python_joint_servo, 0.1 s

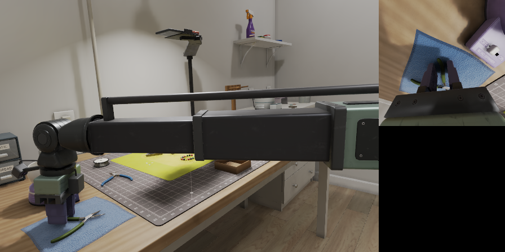R joints -32 187 187 1 -85 -13, 721 419 17, 6 7 -100, 70 -71 -1, 24. Torso joints 490. Base. Camera 161 552 293, 70 -70 -18, -71 -70 -6
arm.servo_j([-0.552, 0.187, 0.187, 0.026, -1.482, -0.227])
arm.gripper.move(0.024)
torso.move(0.490)
base.move(0.000, 0.000, 0.000)

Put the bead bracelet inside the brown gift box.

torso.move(0.512)
